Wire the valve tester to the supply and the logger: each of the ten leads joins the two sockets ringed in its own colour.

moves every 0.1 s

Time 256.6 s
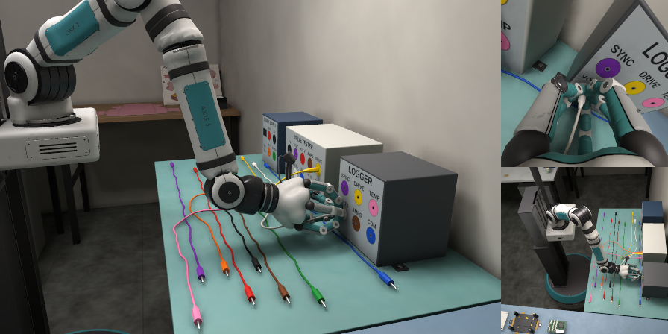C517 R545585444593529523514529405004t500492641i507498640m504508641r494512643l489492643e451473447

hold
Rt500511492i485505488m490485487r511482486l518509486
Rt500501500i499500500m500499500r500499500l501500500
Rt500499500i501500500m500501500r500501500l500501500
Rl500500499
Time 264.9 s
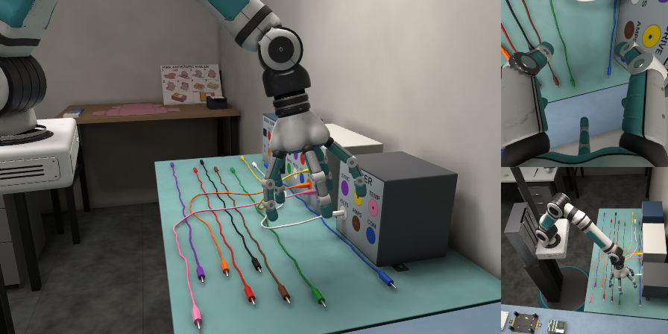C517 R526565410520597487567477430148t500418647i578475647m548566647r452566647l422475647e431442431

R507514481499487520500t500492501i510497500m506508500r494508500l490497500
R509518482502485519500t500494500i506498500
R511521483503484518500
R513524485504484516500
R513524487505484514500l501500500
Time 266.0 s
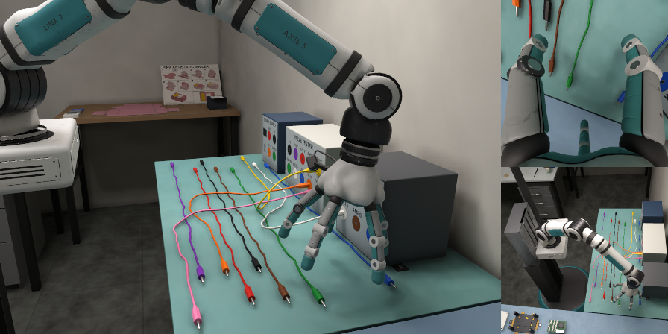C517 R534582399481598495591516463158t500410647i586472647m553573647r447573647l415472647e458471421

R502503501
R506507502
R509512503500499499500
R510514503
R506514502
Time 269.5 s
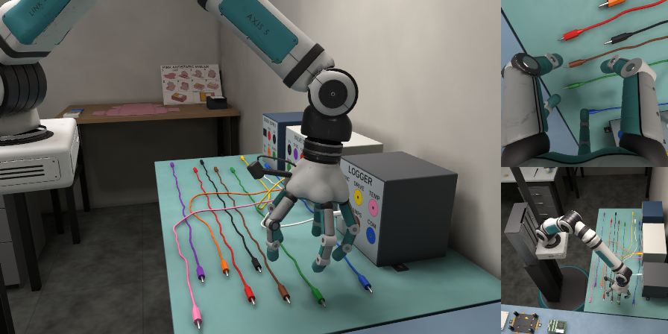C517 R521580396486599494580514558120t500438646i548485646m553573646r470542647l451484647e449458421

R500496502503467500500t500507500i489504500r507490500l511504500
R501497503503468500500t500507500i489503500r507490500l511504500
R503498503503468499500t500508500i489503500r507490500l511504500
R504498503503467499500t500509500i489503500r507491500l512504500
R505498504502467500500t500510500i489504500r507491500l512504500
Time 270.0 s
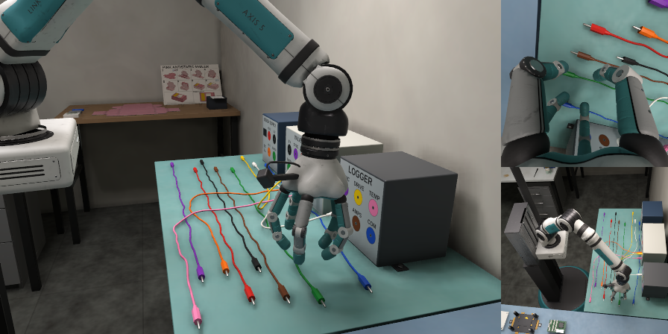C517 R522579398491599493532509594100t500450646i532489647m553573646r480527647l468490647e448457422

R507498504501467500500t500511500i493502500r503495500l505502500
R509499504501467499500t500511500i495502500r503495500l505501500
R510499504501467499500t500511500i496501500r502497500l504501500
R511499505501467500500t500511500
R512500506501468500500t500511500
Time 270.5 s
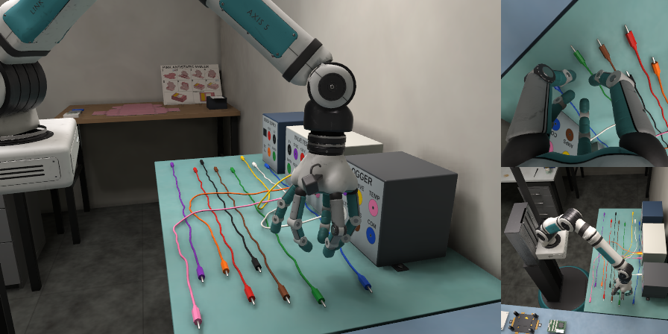C517 R528579400496600491470507595083t500467646i523492647m553573646r485520647l477492647e449458423

R513501506500468500500t500502499i495502498m496494502r504495498l505502498
R515501505500467499500t500511495i481506490m484477505r512483490l519506490
R516502506500467499500t500502500i501500500m499498500r500501500l499500500
R516503506499468499500t500501502m501501498r496505502
R517503506498469500500t500499503m503504497
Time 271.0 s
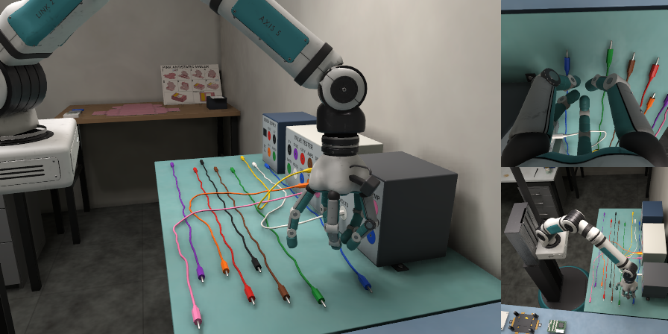C517 R537581403502600491421508560067t500475646i518494645m547564649r489516645l482494645e452461425

R516502506498472500500m498497498r497504502
R511502504499479500500m495493499
R507500502500487499500m494492499
R502500501500494499500m494491500
R500499500m494491500
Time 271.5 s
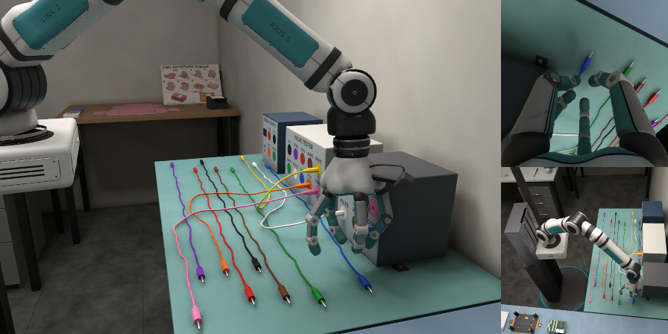C517 R543582405506599490405509530062t500476647i523493646m541556646r486519647l477493646e455464426

Rm493491500
Rm493491500
Rm493491500
Rm493491500
Rm493490500
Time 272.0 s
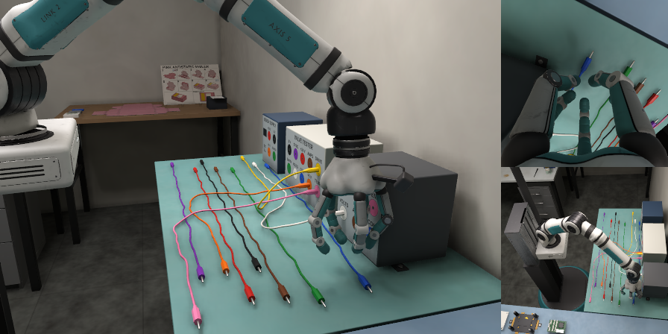C517 R543582405506599490405509530051t500476647i523493646m531543647r486519647l477493646e454464426

Rm493490500
Rm493490500
Rm493490500
R498498500m493491500
R493495499m493491500
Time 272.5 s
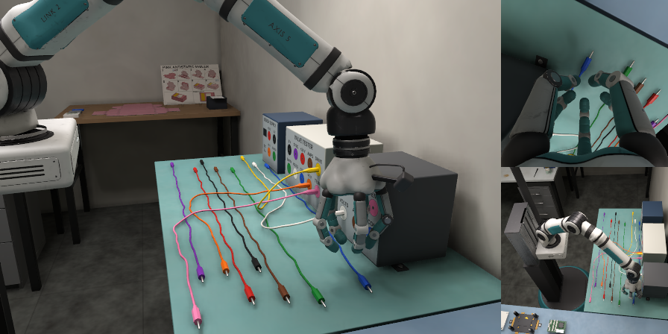C517 R543582405506599490405509530039t500476647i523493646m520528647r486519647l477493646e454464426

R487489497500501501500t500503499i497501499m495493499r502497499l503501499
R477479494500502501500t500514493i482506491m490486492r511484490l518506490
R469472492500503500500t500499500i501500500m497496500r500501500l499500500
R468467492t500496502i505498502l495498502
R473467494500502499500
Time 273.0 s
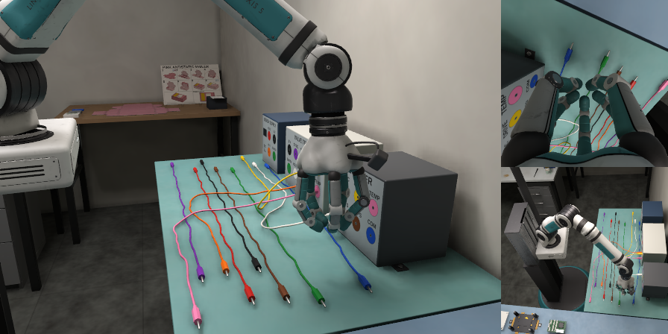C517 R531570402506599490406509533026t500479645i518494644m513518645r489516645l482494645e443452425

R483474496r497504502
R492483498500501499500t500499500
R498491500
R499496500
hold
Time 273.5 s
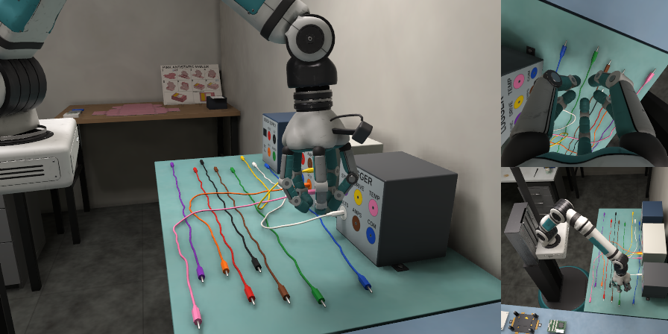C517 R526562401507599490407510535032t500476646i523492646m514519647r486519647l478493646e437446426

hold
hold
B500501500
B501509500
B502523500
B504538500
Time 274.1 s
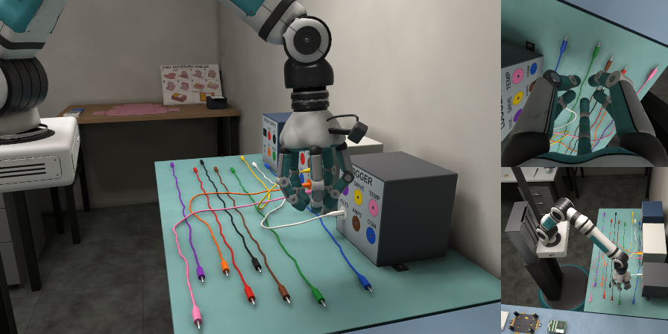C517 R525563406507599490407510535032t500476646i523492646m514519647r486519647l478493646e436446430

B505549500
B506554500
B505552499
B505544499
B503531500
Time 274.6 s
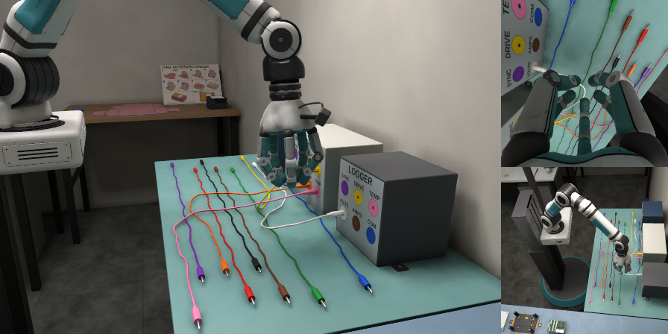C517 R518562433507599489407510535032t500476646i523492646m514519647r486519647l478493646e429446456

B501515501
hold
hold
hold
hold
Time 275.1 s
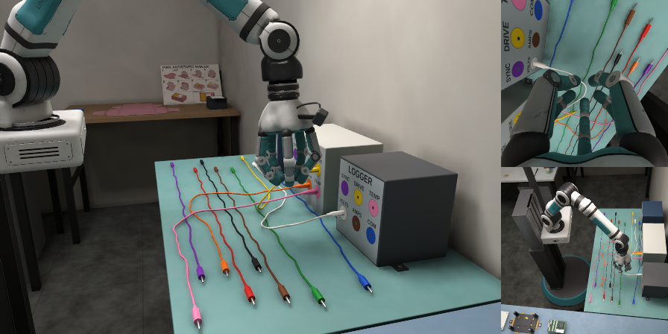C517 R517562434507599490407510535032t500476646i523492646m514519647r486519647l478493646e428446460

hold
hold
hold
hold
R498499499500504500500
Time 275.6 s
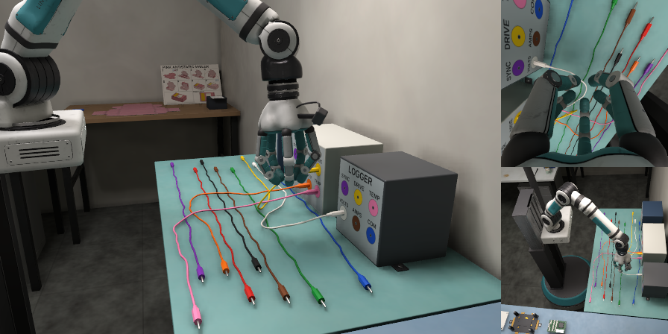C517 R517562435507599490407510536032t500476646i523492646m514519647r486519647l478493646e428446460

R496498498501510499500
R494497496501519498500
R492496493502526498500
R491495492502531497500
R491495492502533497500
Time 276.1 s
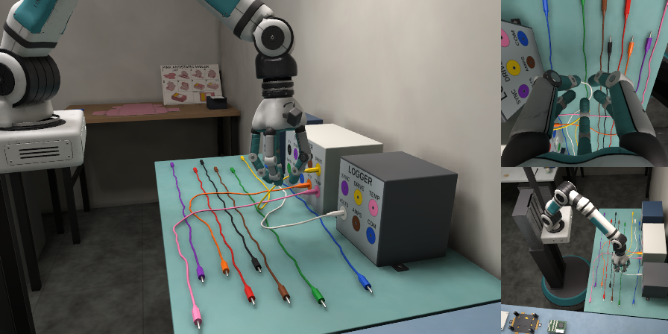C517 R514561432506599490432512572032t500476646i523492646m514519647r486519647l478493646e426445459

R492496492502533497500
R492497492502533497500
R493497492502534497500
R494497492502534497500
R494498493502534497500
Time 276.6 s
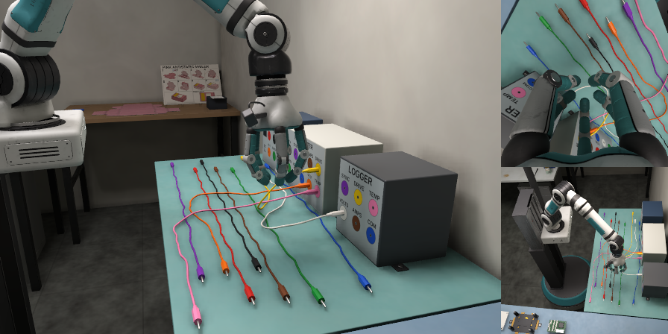C517 R511560427505599490489511599032t500476646i523492646m514519647r486519647l478493646e424444458

R495498493502534498500
R496498492501533498500
R497499492501533497500
R497499492501534497500
R498500493502534497500
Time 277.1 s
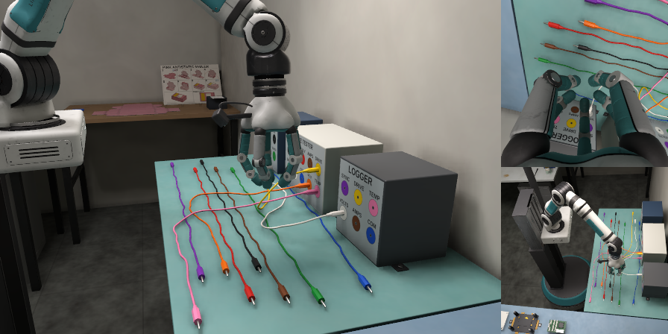C517 R509559423504599490551507586032t500476646i523492646m514519647r486519647l478493646e424444456

R499500493502534497500
R499500493501534497500
R499501493501533497500
R500502493501533497500
R501502492501534497500
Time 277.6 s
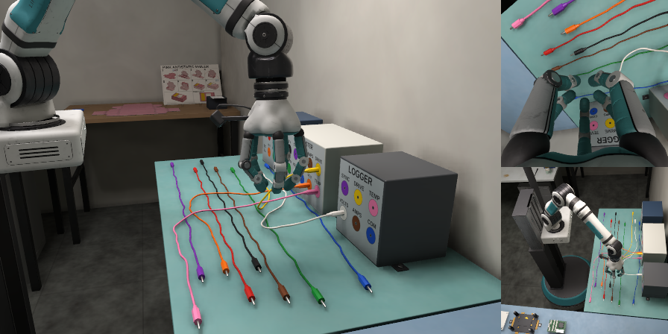C517 R509560419503599490592501539032t500476646i523492646m514519647r486519647l478493646e425445454

R502501493501534497500
R502501494501534497500
R503502494501534497500
R504503493501533497500
R504503493501533497500
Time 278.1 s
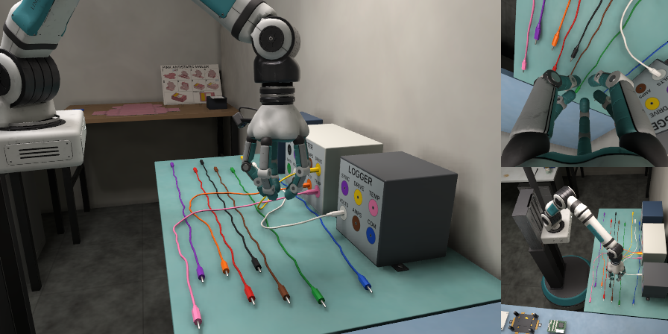C517 R511562416502600491597496477032t500476646i523492646m514519647r486519647l478493646e428447452

R505503494501534497500
R506504494501534497500
R506504494500534497500
R506505494500534497500
R508505495501533496500
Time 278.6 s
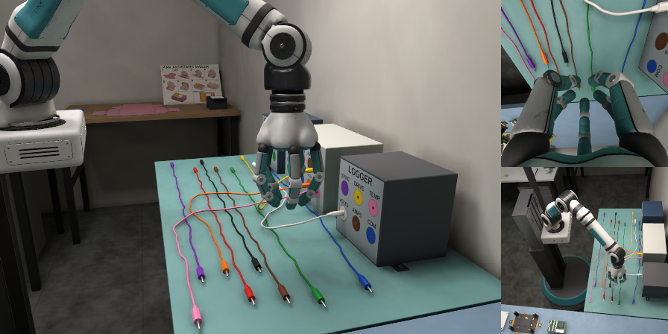C517 R515565412501600491563492423032t500476646i523492646m514519647r486519647l478493646e432451450

R508505495501533496500
R509505495500534496500
R509505495500534497500
R510506496501534497500
R510506496501534496500
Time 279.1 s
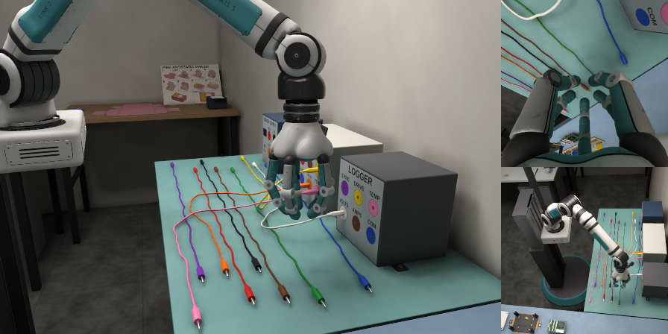C517 R521569409501600491504491400032t500476646i523492646m514519647r486519647l478493646e436457448

R511506496501533496500
R512506496500533496500
R512507497500534496500
R513508497501534496500
R513508497501534496500
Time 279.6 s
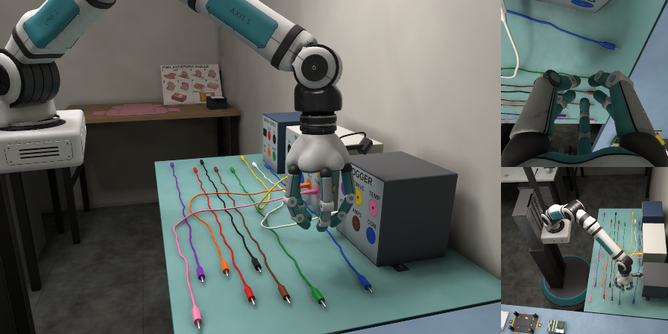C517 R528573407502600491444494418032t500476646i523492646m514519647r486519647l478493646e441463446

R514507497501533496500
R515508498501533496500
R515508498501534495500
R515509499501534495500
R515508499501533495500
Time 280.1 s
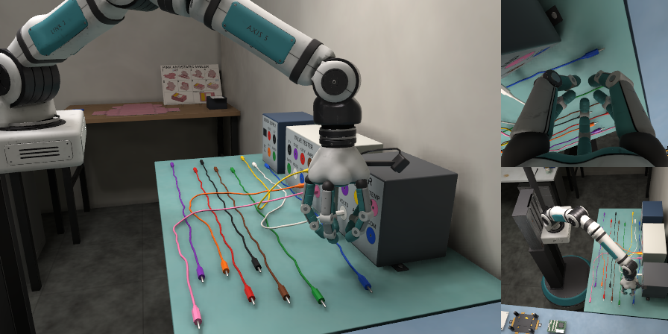C517 R537578406505600491405501467032t500476646i523492646m514519647r486519647l478493646e447472444

R515509499501531496500
R514508499501529496500
R511505499501522496500
R507502500500513497500
R502500500500506499500
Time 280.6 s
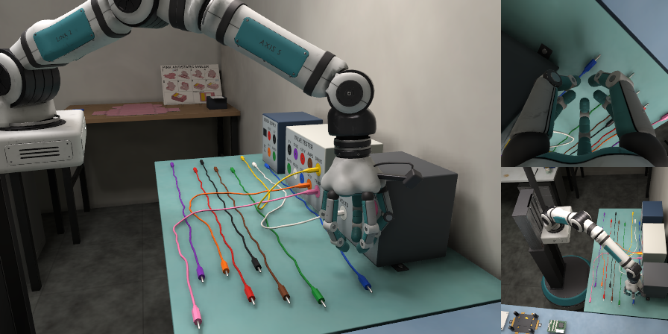C517 R544582405506599491401507507032t500476646i523492646m514519647r486519647l478493646e451480444

hold
hold
hold
R499499501
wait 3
R500504497500502500500
R502509492500503499500
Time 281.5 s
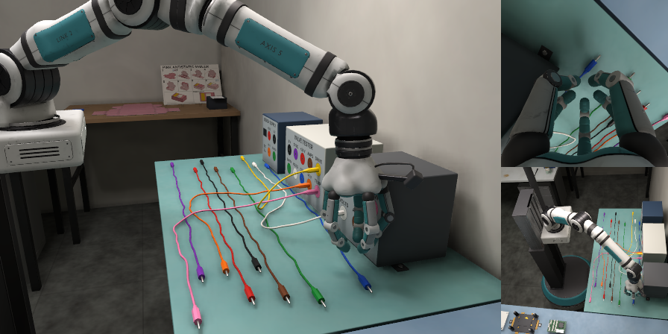C517 R544582405506599491401507509032t500476646i523492646m514519647r486519647l478493646e451481443

R504517486500504499500
R506521483500506499500
R505521487500505499500
R503515492
R500510496500501499500
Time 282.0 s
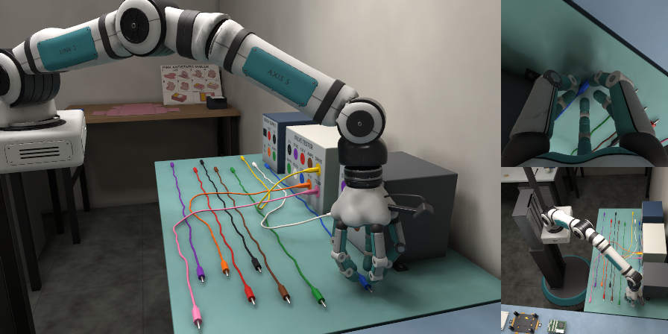C517 R547593398507599490402508516032t500476646i523492646m514519647r486519647l478493646e454493440

R499507498
R499504500
R499502500t500501500i499500500m499498500r501498500l501500500
R499501499t500505500i496502500m497496500r503496500l504501500
R499500498m497496500
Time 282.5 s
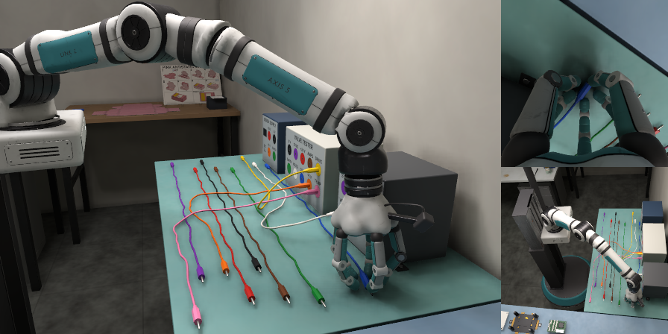C517 R547595397507599491402509517030t500477646i522492646m514519647r486519647l478493646e455495439

R499500497t500505500i496502500m497496500r503496500l504502500
R499500498t500505500i496501500m497496500r502498500l500501500
Ri496501500r500500499l499500500
R499500499t500500499i499500500m499498499r502497499l503501499
R499497500t500500499i498501499m499498498r503496498l505502498
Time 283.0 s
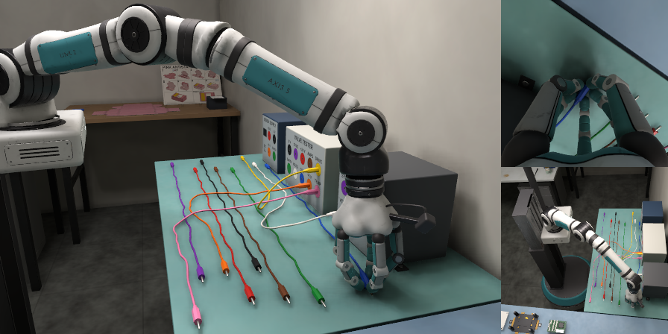C517 R547595396507599490402509517019t500484646i517494646m509513647r488517647l479493647e455496439

R498495501t500501499i498501499m498498498r504495498l507502498
R499495501
R499496500m499499500
hold
hold
hold
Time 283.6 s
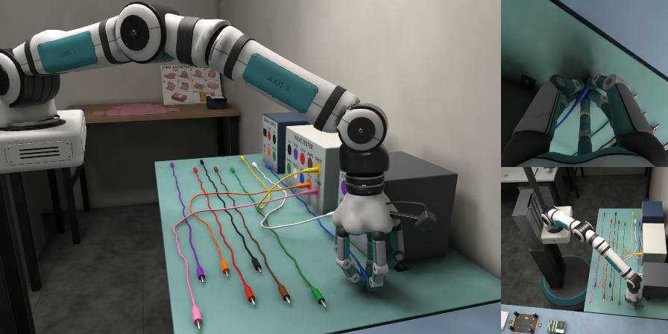C517 R547594396507599491402509517015t500485645i518494647m508511645r491515646l482493647e455495439

R499496501t500506497i490503494m495493495r505490494l510505494
R499493501t500513493i479507487m489484488r512481487l521509487
R498487504t500519487i470510477m484477479r517473477l530512477
R497483509t500515490i478508483m487483484r513477481l525512481
R496480518500499500500t500509495i486505491m491489491r508482488l518511488
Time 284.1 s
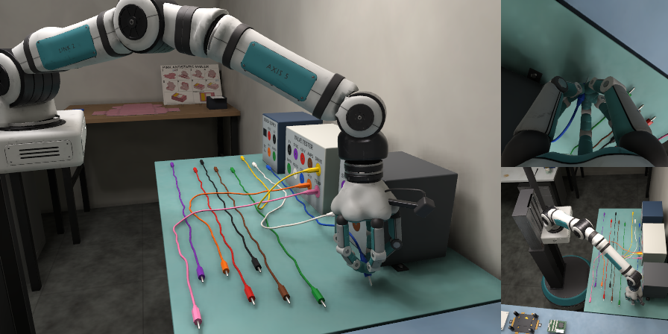C517 R547589399507599491402509517005t500490643i509496642m505506642r495513644l487492645e454491440

R496480523500497500500t500509495r507482488
R497487516
R498495506i486505490r507481488l518511487
hold
R499499500
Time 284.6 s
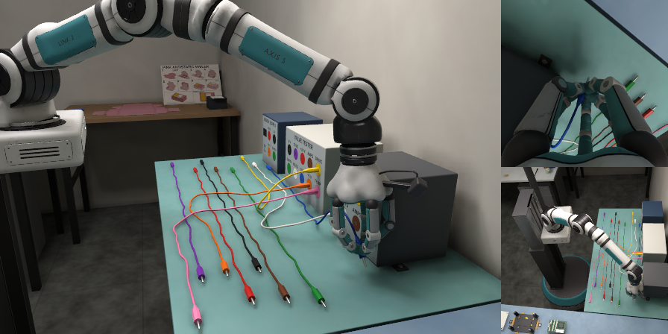C517 R546584404507599491401509514005t500490643i510496643m505507643r495513645l487492645e452484443

R498499501r507480487l518512487
R492496503499498499500
R486493507499496498500
R478489512498493496500
R471486516497490494500r506480487l517513486
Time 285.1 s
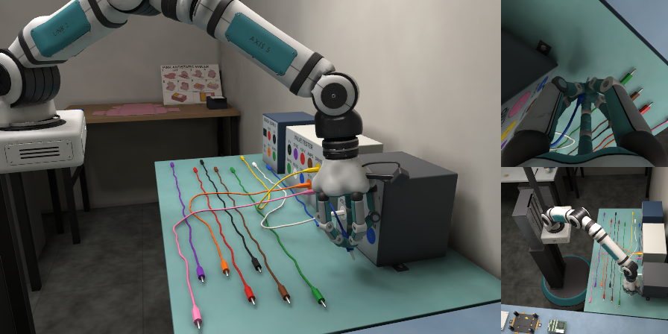C517 R539582408513599489401513506005t500490643i510496643m505507643r495513645l487493645e448474445

R466484521496488492500
R463485525496487491500
R462486530495485490500
R462487535494483488500t500511493i484506488m490487489r507477485l520514485
R463488540493482487500t500513490i481507485m489485486r509475481l522515481
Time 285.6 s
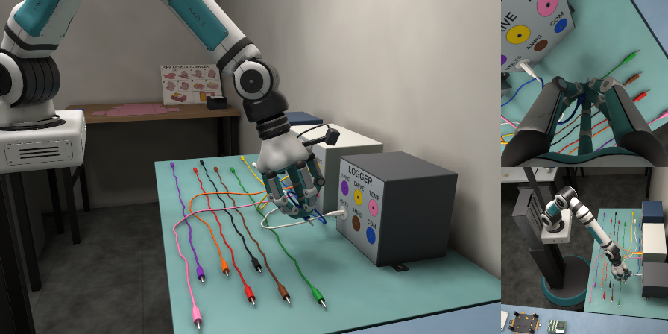C517 R521574423536592486408532476005t500490643i510497642m505507643r495513645l487493645e429448454

R466490543492481487500t500515489i478507482m487482483r510472478l525516478
R471493546491480488500
R476495547491480488500
R481497548491479488500l525517479
R486500551492479489500
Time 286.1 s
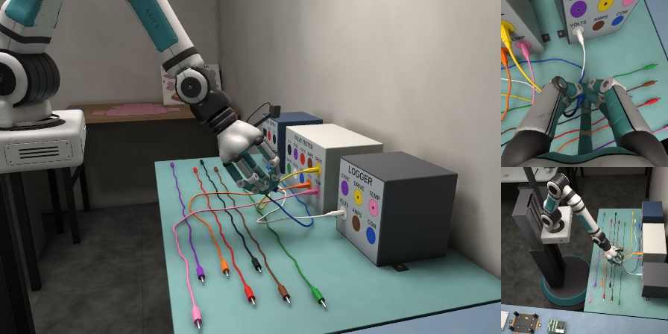C517 R508570448561578490434544439004t500491642i509497642m505506642r495512644l487493645e414437464

R491502553492479489500
R496504552491478489500
R500507551491478490500
R506509551492479490500m487482484r509471478l525518478
R510511550492480490500
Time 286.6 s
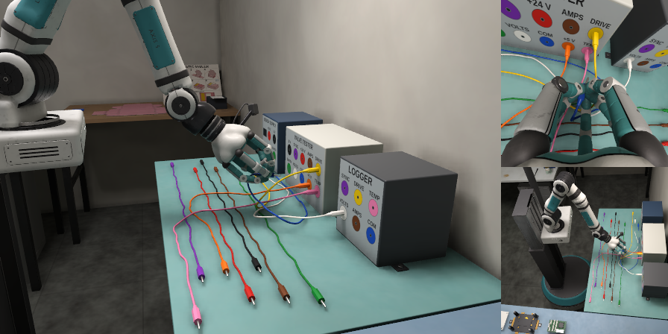C517 R509574477576564505473540412004t500491642i509497642m505506642r495512644l487493645e419439472

R515513548492481489500
R519515546492482489500
R522515542493484490500
R520514535494487491500
R515510524496492493500
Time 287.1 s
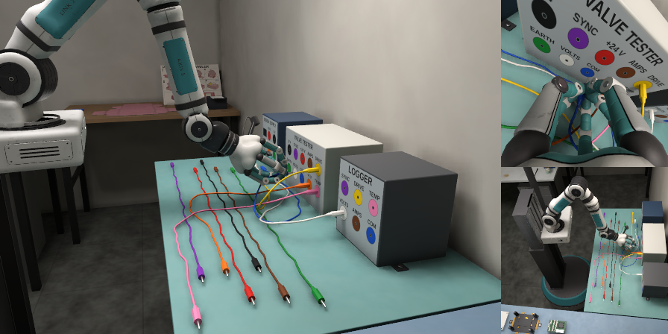C517 R520581500583552520505528404004t500491642i509497642m505506642r495512644l487493645e435451481

R509506513498495496500t501514491i479507484m488483485r508471478l524518479
R504501505499498498500t501508495i486505491m493489492r503476486l517516486
Rt501508495i487505491m493490492
Rt501508495r503476485
Rt501509495i486505490
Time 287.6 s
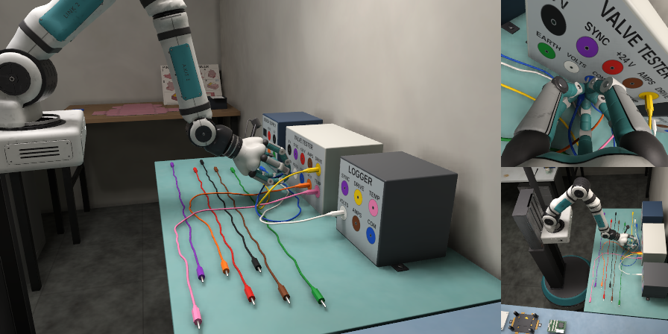C517 R522582503584550521508527404005t500490643i510497642m505507643r494513645l487493645e437454483

hold
hold
hold
Rt501509494r503475485l517517485
R500500498
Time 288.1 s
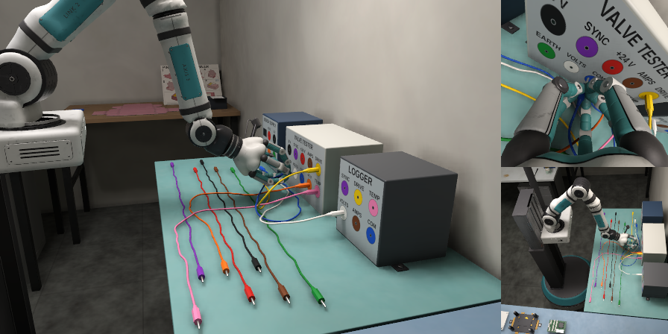C517 R522582503584550521508527404005t500490643i509497642m505507643r494513645l486493645e437454483

hold
Rt501508494m491487489
hold
hold
R504500495498501505500t500509494m493488491r503475484l519518484
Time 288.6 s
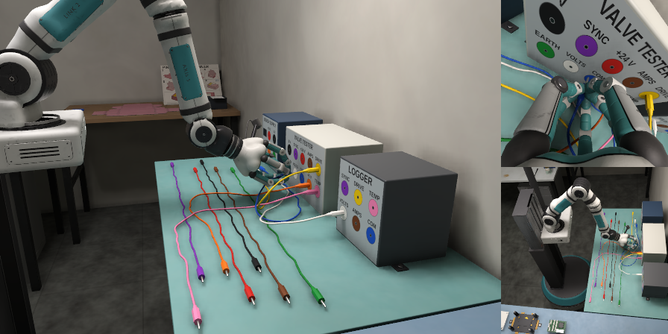C517 R522583502583551521508527404005t500490643i509497642m505506642r494512645l486493645e438454483

R508501492497501510500
R508501493498501508500t500510494i485505489m492487490r504474483l520518483
R505504496t500509494i486505490m491488489
R504504499m493488491r503475484l518518484
R502503499
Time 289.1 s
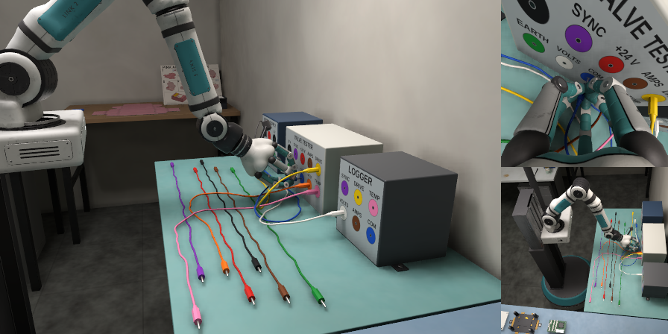C517 R525585500579559519504525403005t500490643i509496642m505506642r494512645l486493645e437454482

R502501499t500510494i485505489m493487490r504473483l520519483
R502501499t500509495i486505490m491488490r504474484l520518483
R502499500
R502499500m493488490r502474484l518519484
R503498500t500512493i483506488m491485488r504472482l520520482
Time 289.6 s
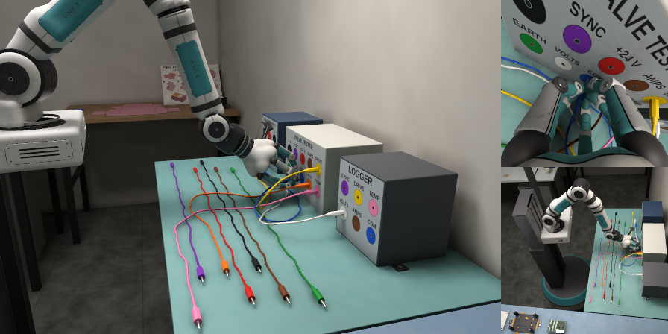C517 R526585500579559519504525403005t500490643i509496642m505506642r494512645l486493645e438454482

R503498500t501514491i481507485m490483485r506470479l523520479
Rt501515489i478507482m486481482r508468475l526521475
R501499500t501515489r507469477
Rt501515489l524520478
Rt501515489i479507483
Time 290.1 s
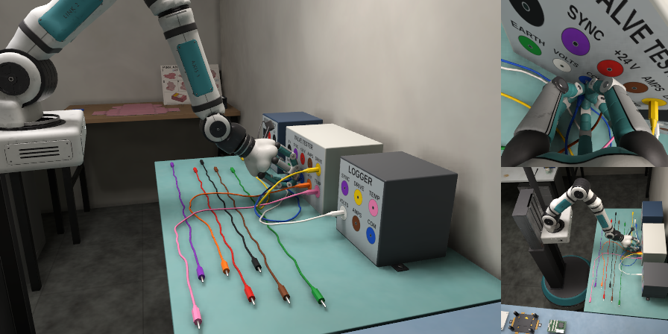C517 R527585500579559519504525403004t500491642i509497642m504507642r494512645l486493645e438454482

hold
hold
hold
hold
R499500499502500492500
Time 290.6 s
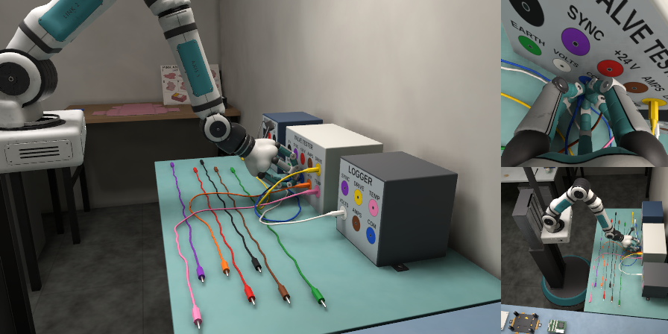C517 R527585500580558519505525403004t500491642i509497642m504507642r494512645l486493645e438454482

R499500499504499485500t500521484i472509474m482475472r514463464l534523464
R498501499505499482500t500520484i473509475m483476473r514463465l533523465
R499500499505499481500t500518486i475508478m484477476r518471473l532513473
R499500499505499481500t500515490i479507483m487480482r515475479l527511479
R499499499504500483500t500516489i477507481m485479480r516473477l528513477
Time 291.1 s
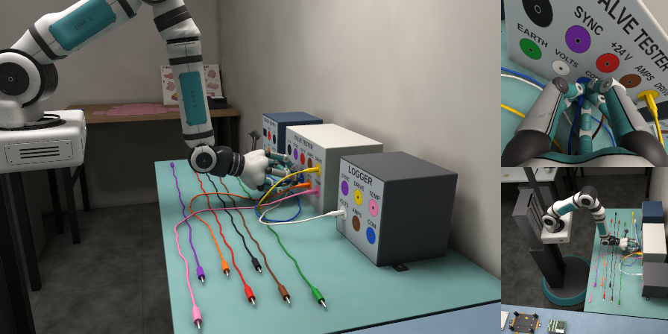C517 R527585500593528524515530406003t500492642i509497642m504507642r496512644l489492644e448466482

R501498499501500494500t500519486i473508477m483476475r517470472l530515473
R503497500498500506500t500519485l529517473
R504496500497500512500t500521484i472509474m482475472r517469470l530518471
R505498501498501511500t500523481i469510470m481473468r519467465l533519466
R505499501499501505500
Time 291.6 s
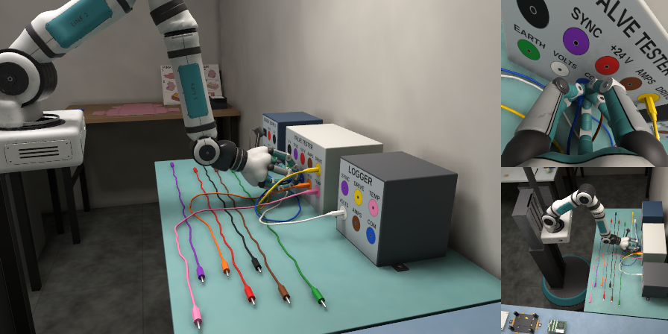C517 R528585500590538522511528405002t500492642i508497642m504506642r496512644l490491643e445463482

R506500501501500498500
R508500502502499493500
R510500502502500491500
R508500501502500493500
R510499502m481473469
